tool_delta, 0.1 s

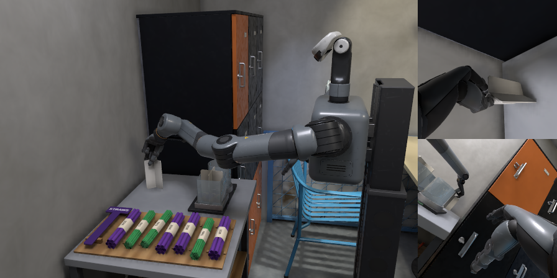R 286 601 1513, -75 62 24, -59 -78 20, 96, tips 17 -13 122, 29 106 123, 6 107 125, -18 107 121. L -271 538 1419, -40 90 -16, 39 1 -92, 0, tips 17 -36 124, 24 -53 125, 6 -53 125, -13 -40 66. Base. Camera 663, -1 30 95, 100 4 0

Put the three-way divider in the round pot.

R500500500t500500500 L499500498500500500499t501491497i500505498m500502498r500500498 B500500500
